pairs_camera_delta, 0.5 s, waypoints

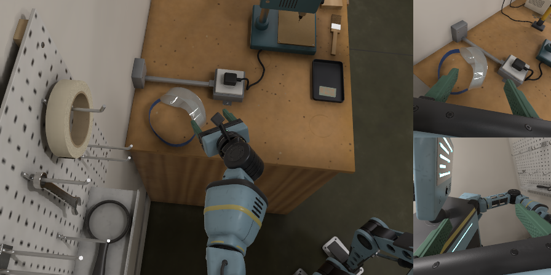R 437 -181 629, -40 87 -29, -91 -33 25, 110. L 10 -47 1033, -35 -49 80, 92 -34 19, 80. Camera 1872, 4 -37 -93

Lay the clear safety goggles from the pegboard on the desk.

done
